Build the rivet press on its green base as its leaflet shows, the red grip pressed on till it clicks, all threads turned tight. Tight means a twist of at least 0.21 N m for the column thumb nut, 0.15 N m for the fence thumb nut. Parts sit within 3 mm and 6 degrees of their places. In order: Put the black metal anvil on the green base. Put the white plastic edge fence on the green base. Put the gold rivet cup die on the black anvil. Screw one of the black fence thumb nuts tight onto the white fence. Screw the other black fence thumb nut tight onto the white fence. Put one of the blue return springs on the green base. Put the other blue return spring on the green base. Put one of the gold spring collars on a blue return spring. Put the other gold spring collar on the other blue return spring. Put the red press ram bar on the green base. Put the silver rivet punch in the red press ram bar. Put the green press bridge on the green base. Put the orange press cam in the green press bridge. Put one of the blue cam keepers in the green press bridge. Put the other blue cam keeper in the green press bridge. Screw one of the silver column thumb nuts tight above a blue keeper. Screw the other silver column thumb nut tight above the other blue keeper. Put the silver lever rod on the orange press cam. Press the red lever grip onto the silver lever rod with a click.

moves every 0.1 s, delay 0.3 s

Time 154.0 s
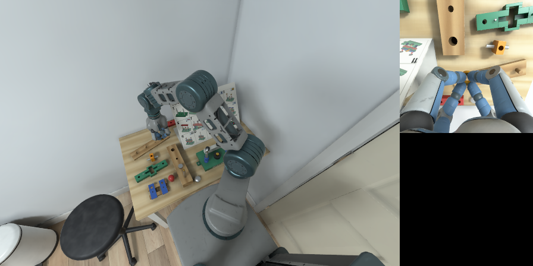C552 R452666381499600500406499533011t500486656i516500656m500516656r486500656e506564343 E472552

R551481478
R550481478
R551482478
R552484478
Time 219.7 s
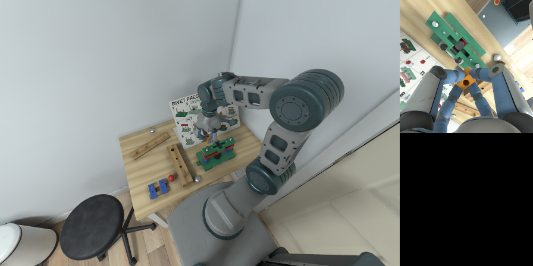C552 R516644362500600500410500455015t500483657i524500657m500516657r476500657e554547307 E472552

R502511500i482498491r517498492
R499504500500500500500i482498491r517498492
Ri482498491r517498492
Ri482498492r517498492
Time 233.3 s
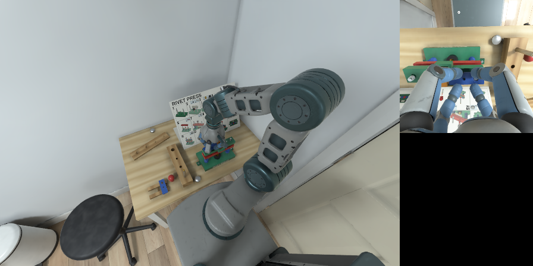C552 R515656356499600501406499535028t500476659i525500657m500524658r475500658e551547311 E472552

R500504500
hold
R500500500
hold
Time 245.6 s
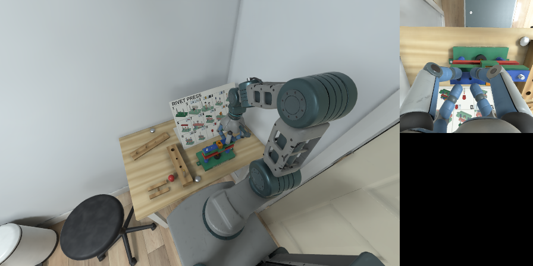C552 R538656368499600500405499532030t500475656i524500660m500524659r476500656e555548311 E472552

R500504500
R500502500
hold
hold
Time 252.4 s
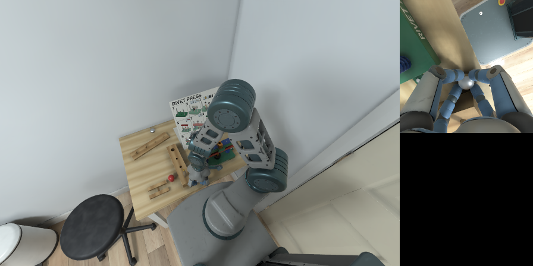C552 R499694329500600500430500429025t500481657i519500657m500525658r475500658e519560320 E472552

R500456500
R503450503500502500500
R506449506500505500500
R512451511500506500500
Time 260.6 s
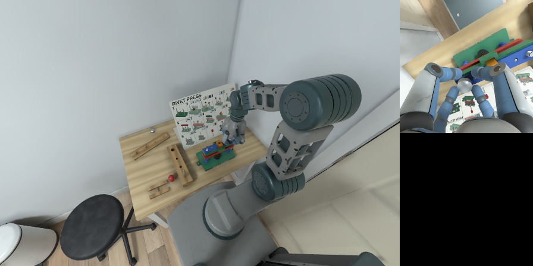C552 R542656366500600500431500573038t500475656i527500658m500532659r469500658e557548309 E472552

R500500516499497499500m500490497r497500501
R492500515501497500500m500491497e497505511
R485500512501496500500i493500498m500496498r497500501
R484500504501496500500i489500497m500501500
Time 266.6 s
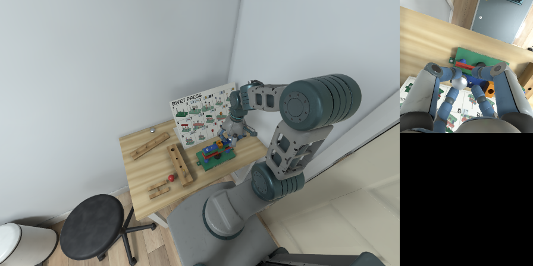C552 R541656366500600501400500503034t500475657i527500657m500528657r464500659e556548309 E472552

R510500511t500497501r518500494
R503500515m500495499e501505510
R497500517m500490498e498505513
R490500512m500489497r498500501
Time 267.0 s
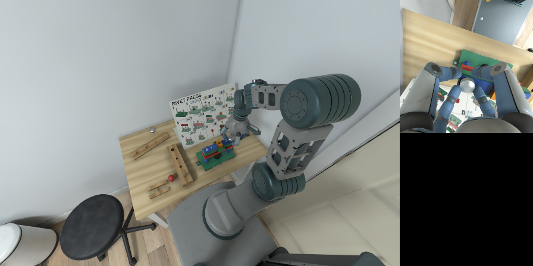C552 R545657368500600500400500503043t500474657i527500657m500535659r477500656e557549312 E472552

R484500507m500489497r491500503
R481500499r489500504
R484500493i490500498m500500501
R491500487i489500497m500503501
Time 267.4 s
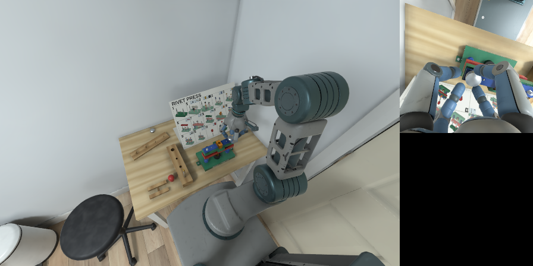C552 R541657373500600499400501504033t500473658i536500659m500525657r478500655e555550316 E472552

R496500482
R502501481t500508498i497500499
R508501487t500509497i502500500m500501500
R515501493t500508497i503500501
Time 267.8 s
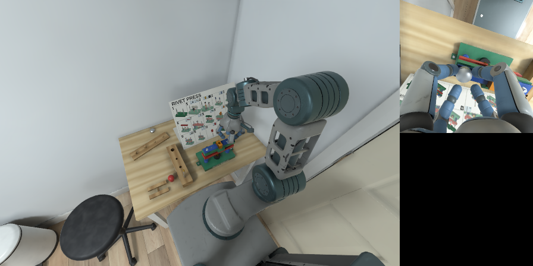C552 R539657368501600500400501504042t500466659i525500657m500527657r473500657e555549312 E472552

R519501499t500506498r506500498
R516501506t500500499r510500497
R509500513t500497501r511500497
R503500517r509500497
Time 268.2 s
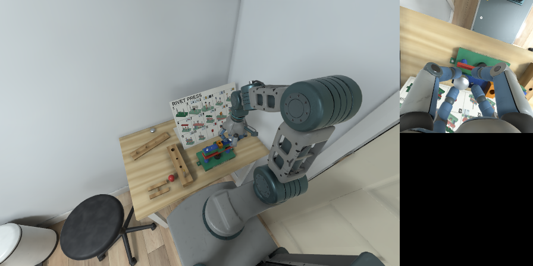C552 R544657366500600500400500504035t500476656i527500657m500530658r466500659e557549309 E472552

R497501518m500492498r502500499
R490501512m500490497r498500501
R484500506m500490497
R481500500i494500498
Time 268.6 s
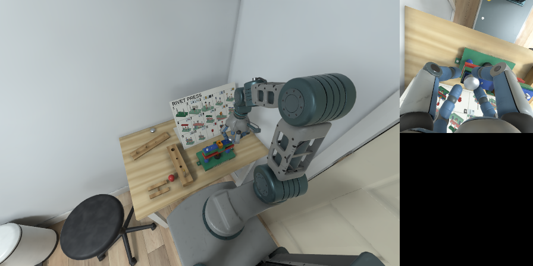C552 R544657372500600499400500504040t500473657i532500659m500532659r475500656e556550314 E472552

R484499494i491500497m500499500
R490499487i490500497m500503501r499500500
R496500481i492500497
R502500481t500508498i497500499
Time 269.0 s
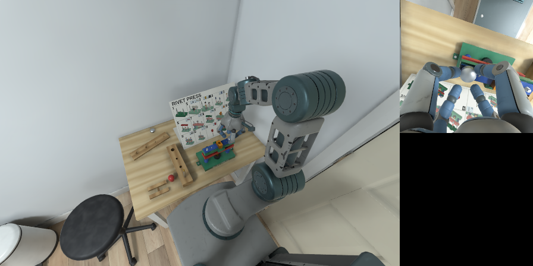C552 R539657372501600500400501504037t500469658i532500659m500524656r473500658e554550315 E472552

R509500487t500509497i501500500
R515501494t500508497i503500501
R519501499t500506498r506500498
R516502506t500500501r510500498
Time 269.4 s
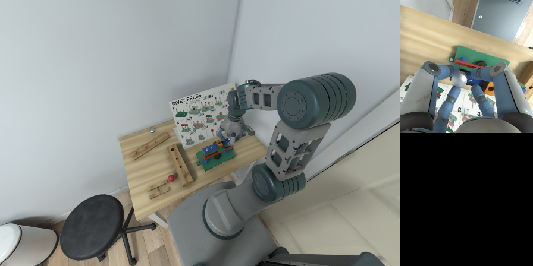C552 R540656366500600501400500504037t500471658i525500656m500527657r467500659e556548310 E472552

R510501512t500497501r511500497
R502501517m500496499
R497501518m500491497r502500499
R490500512m500489497r498500500
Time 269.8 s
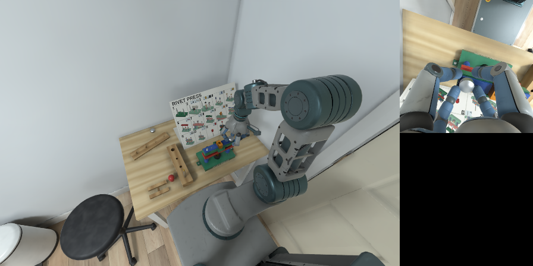C552 R545657368500600500400500503042t500474657i527500657m500535659r473500658e557549312 E472552

R484499506m500491497r497500501
R481500500i493500499m500493498
R483500494i490500497m500500501
R491500487i489500497m500503501
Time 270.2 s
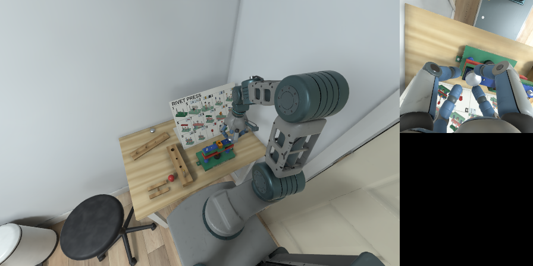C552 R542657373500600499400500504035t500472657i535500659m500526657r474500657e555550316 E472552

R496501481
R502501481t500507498i497500499
R508501486t500509498i502500500
R515501493t500508498i503500501
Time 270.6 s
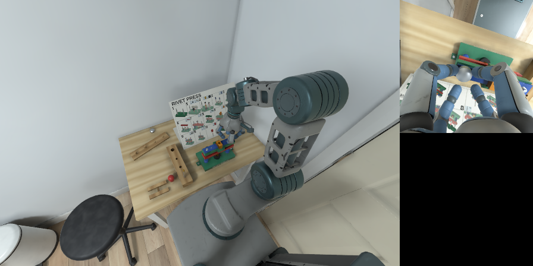C552 R539657368501600500400501504041t500466659i525500657m500527657r473500657e554549313 E472552

R519501499t500505499r506500498
R516502506t500499500r510500497
R510501513t500497501r511500497
R502501517r509500497
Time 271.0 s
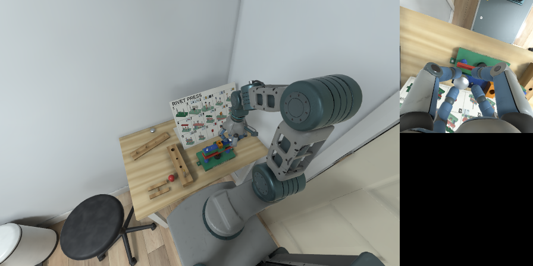C552 R543657366500600501400500504033t500475657i527500657m500528657r465500659e557548309 E472552

R497501518m500492498r503500499
R490501512m500490498r498500501e496505511
R484500506m500491497
R481500499i493500498m500495499r497500501
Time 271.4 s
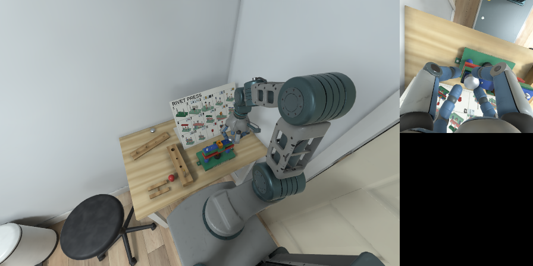C552 R545657371500600499400500504041t500473657i530500658m500533659r476500656e556549314 E472552

R483501494i491500497m500501500
R490500487i490500497
R496500481t500504499i492500498
R502501481t500507498i497500499
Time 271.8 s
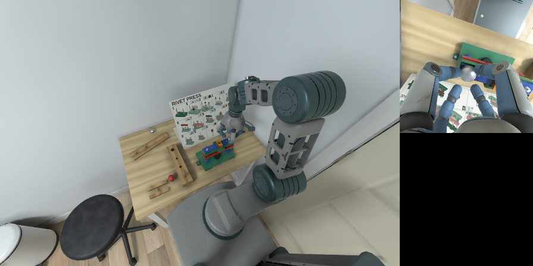C552 R539657372501600500400501504037t500469658i531500658m500525657r473500657e555550315 E472552

R508501487t500509497i501500500
R515501494t500508498i503500501
R519502499r505500499
R517502506t500499500r508500498
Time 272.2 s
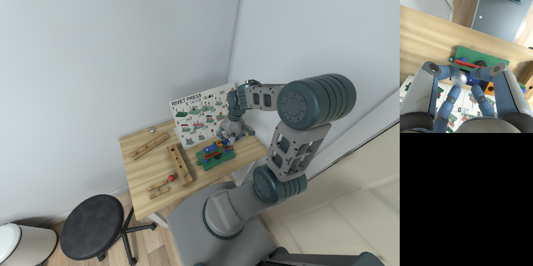C552 R540656366500600501400500503035t500473657i525500657m500527657r467500659e556549310 E472552

R510502512t500497501r509500498
R502501517r508500498
R497501519m500494499r503500499
R490501513t500499500m500491498r499500500
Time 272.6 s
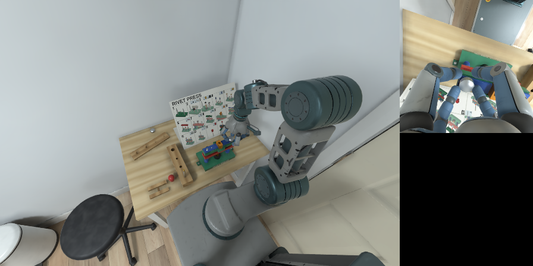C552 R545657369500600500400500503042t500473657i527500657m500534659r473500657e558549312 E472552

R484500506m500492498r497500501
R481501500
R483501494i491500498m500500499
R491500487i490500497m500502500
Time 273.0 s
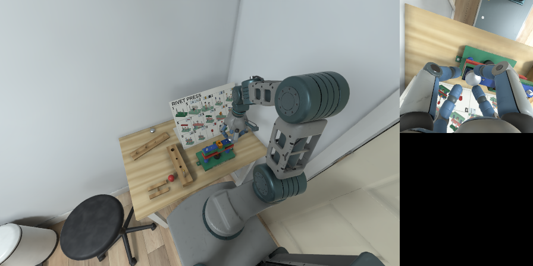C552 R542657373500600499400500504036t500472657i534500659m500527657r474500657e555550316 E472552

R496500481t500504499m500502501
R502501481t500507498i498500499
R508501487t500509498i502500501
R515501494t500508498r502500499
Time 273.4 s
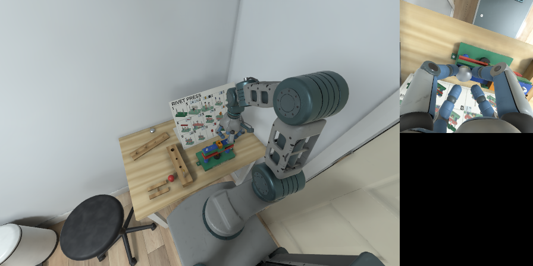C552 R538657368501600500400501504042t500466659i526500657m500527657r472500658e555549312 E472552

R519502499r506500498
R517502506t500499500i501500500r509500497
R510501512t500497501r510500497
R502500517r508500498
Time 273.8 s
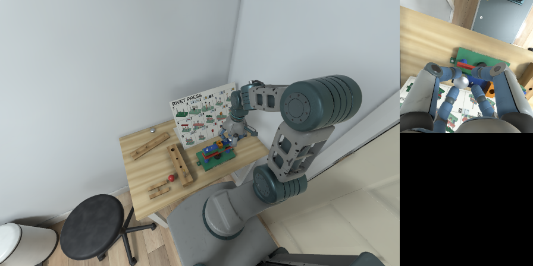C552 R544657366500600500400500504034t500476657i527500658m500529658r467500659e557549309 E472552

R496501518m500492498r502500500
R490501513m500490497r498500501
R484500507m500491497
R481500500i494500499m500495498
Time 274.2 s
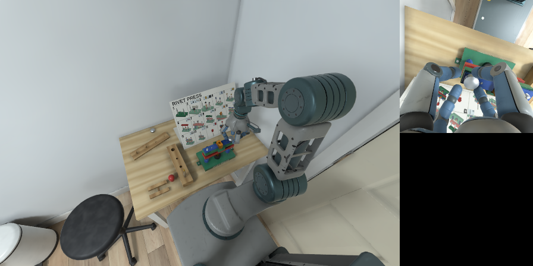C552 R545657371500600499400500504041t500473658i529500658m500533659r475500657e556550314 E472552

R482500495i490500498m500501500
R490500494i489500497
Ri491500497
Rt500507498
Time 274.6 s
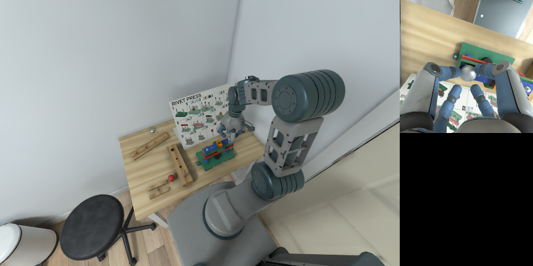C552 R539657372501600500400501504038t500469659i532500659m500525657r473500658e554549315 E472552

Rt500508497
Rt500510497
R497501493t500511497i495500498
R497501486t500512496
R500501481t500513496
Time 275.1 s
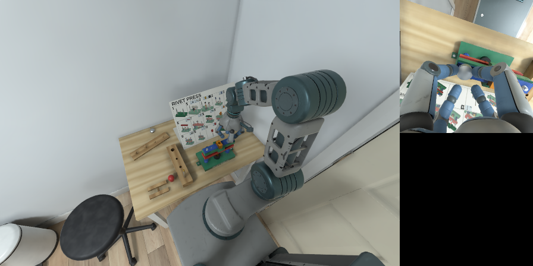C552 R538657372501600500400501504042t500466659i528500658m500527657r473500658e554549315 E472552

R505502481t500514495i501500500
R510502489i503500501
R516502496499500501500i504500502
R518503503t500503499i503500501r507500498
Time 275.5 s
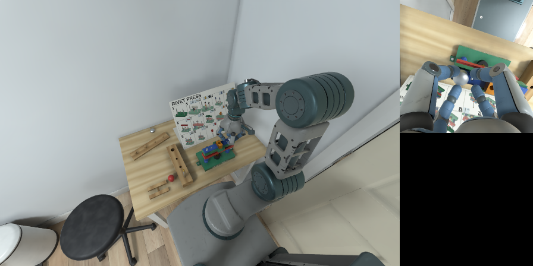C552 R540656367501600501400501504034t500474657i524500656m500527657r469500659e556548310 E472552

R515502509t500495502r509500497
R506501515t500493503r509500497
R499501519t500493503
R493502516m500492498r500500501
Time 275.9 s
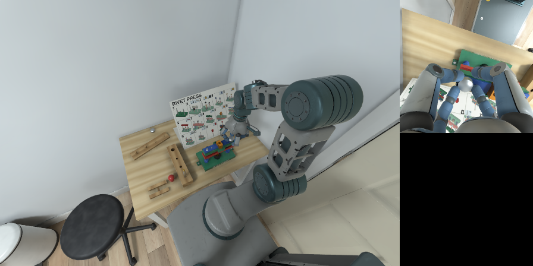C552 R545657367500600500400500503033t500479655i527500657m500532658r470500658e557549311 E472552

R487501509m500491498r498500501
R481500503m500493498
R480501497i493500498m500498499r498500500
R486501490i491500498m500501500
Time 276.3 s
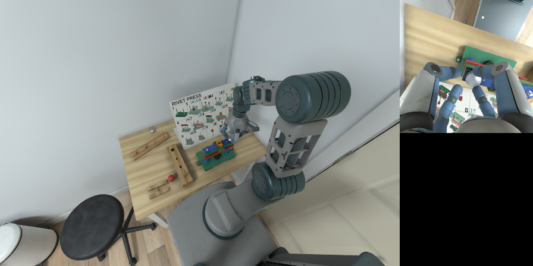C552 R543657373500600499400500504036t500473657i533500659m500528657r474500657e555550316 E472552

R494501483i492500498m500502501
R500502479t500506498i495500499m500502501
R505501482t500509497i499500500
R511501491t500509497i502500500
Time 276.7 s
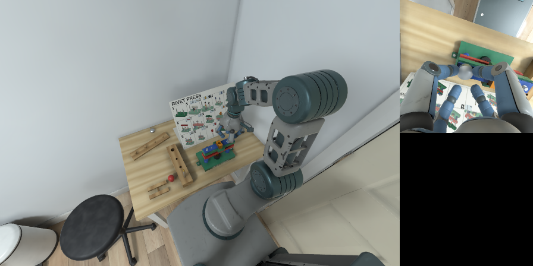C552 R538657368501600500400501504042t500466659i526500657m500527657r472500657e554549313 E472552

R517501497t500506498r504500499
R519502503r507500499
R515502509t500498501r509500498e504506507
R506501515r509500498e501505511
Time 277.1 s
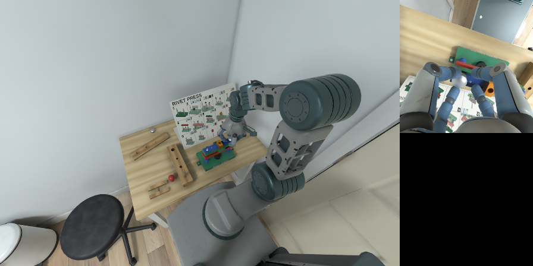C552 R542656366500600501400500503033t500475656i527500657m500527658r466500659e557548309 E472552

R500501518m500495499r505500499
R493501517m500491497r499500500
R486501509t500499500m500490497
R481500502m500492497
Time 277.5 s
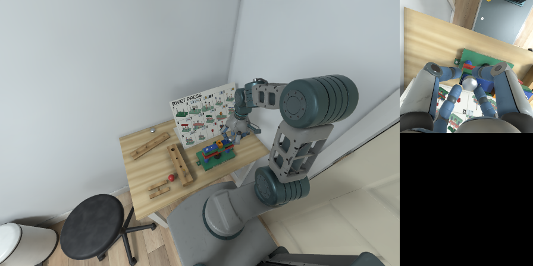C552 R545657371500600500400500503042t500473657i528500657m500534659r475500657e557550314 E472552

R480501497i493500499m500497499
R487500490i491500498m500501500
R494500483t500502500i491500498m500503501
R499501479t500506499
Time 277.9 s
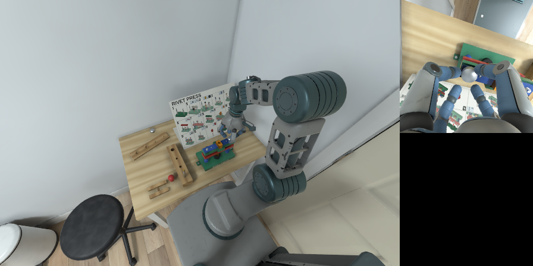C552 R539657372500600500400500504037t500468658i531500658m500525656r472500657e555550315 E472552

R505502483t500508498i499500500
R512501491t500509498i502500501
R517501496
R514502502i502500500r506500499
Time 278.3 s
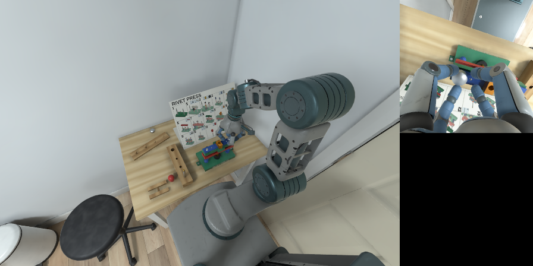C552 R539656367500600501400500504039t500470658i525500657m500527657r469500658e556549310 E472552

R502503509t500499500r508500498
R493503510t500497500i501500500r508500498
R494503506r506500498
R498503501r501500500
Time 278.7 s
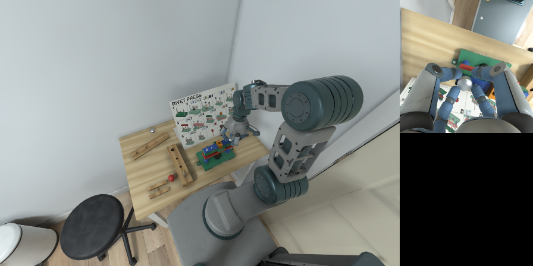C552 R543657368500600501400500504034t500475657i527500657m500528657r470500658e556549311 E472552

Rr498500500
R500501500r498500501
hold
hold
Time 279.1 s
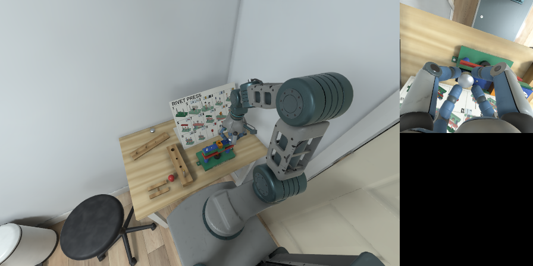C552 R541658369500600500400500504036t500473657i527500657m500527657r473500657e556549313 E472552

Rt500504500i495500500m500496500r505500500
Rm500496501
Rt500504501i495500500r505500500
Rt500498500i498500500m500496500r500500499
Ri500500499m500495500
Rm500495500
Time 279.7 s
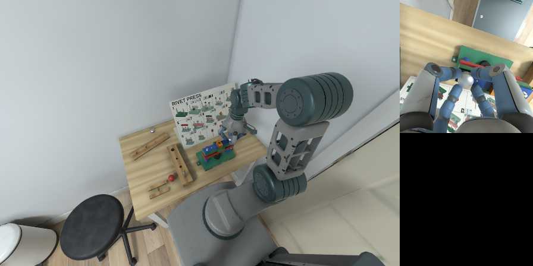C552 R541658369500600500400500504031t500475657i524500658m500525657r475500658e556549313 E472552

Rt500504499i495500498m500497499r505500499
Rt500510497i487500495m500490495r512500496
Rt500514495i480500492m500483491r519500492
Rt500513494i480500490m500481490r520500490
R501501500500506500500
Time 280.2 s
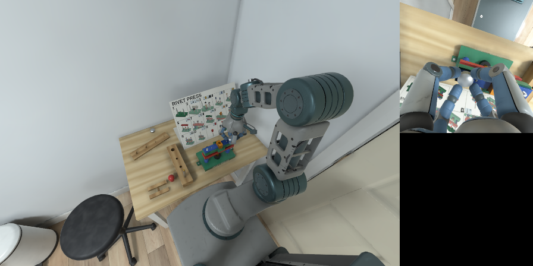C552 R541657369500600500400500504029t500474657i523500657m500522658r476500657e556549313 E472552

R501501500500516500500
R501500500500524500500
R501500500500527500500
R501500500500527500500
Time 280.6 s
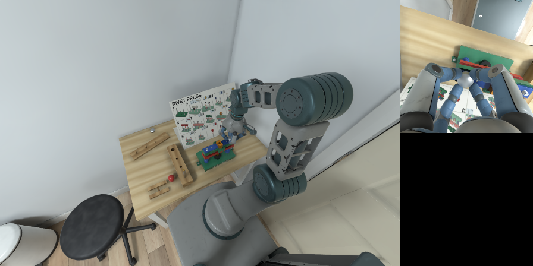C552 R541658369500600500401500514026t500476657i522500657m500521657r477500657e556549313 E472552

R501500500500527500500
R501501500500522500500i481501490m500483491r520501490
R501501500500512500500
hold
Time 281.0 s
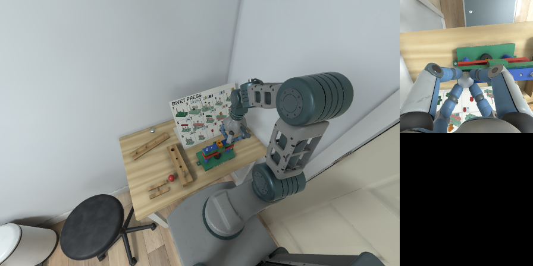C552 R542658369500600500413500549026t500476656i522500657m500521657r477500657e556549313 E472552

hold
Rt500511496i481501490r519501490
Ri481501490r520501490
Ri481501490r520501490
Ri481502490r520502490
Ri481502490r520502490
Rt500508497i485501493m500486494r515501493
Rt500503499i495501498m500495498r505501498
Rt500499500i501500500m500501500r499500500
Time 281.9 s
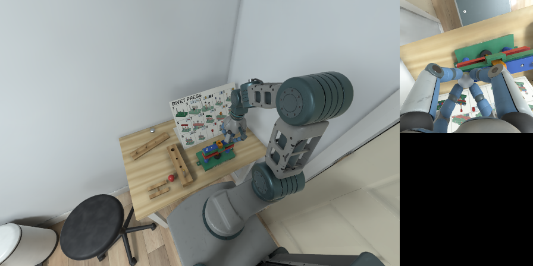C552 R542658369500600500418499557027t500476657i522500657m500522657r477500657e556549313 E472552

Rt500497500i503500500m500503500r497500500
R500501500t500496500i504500500m500503500r496500500
Ri503500500
Rt500499500
hold
R500499500i503500501
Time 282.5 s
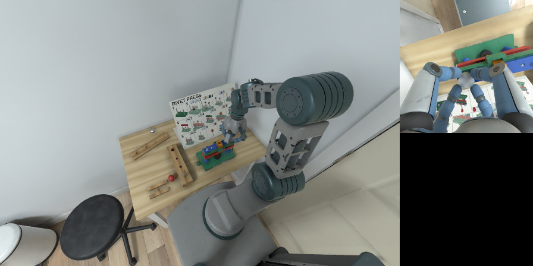C552 R542658369500600500418500558034t500472657i525500656m500526657r473500657e556549313 E472552

R500496500
R500492500i503500501m500502500
R500489500t500499500i502500500m500503500r499500500
R500488500
R500492500i501500500
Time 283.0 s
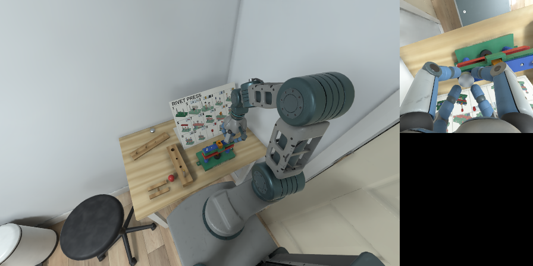C552 R542656369500600500418499558035t500472657i527500657m500526657r472500657e556549312 E472552

Rt500499501
hold
hold
hold
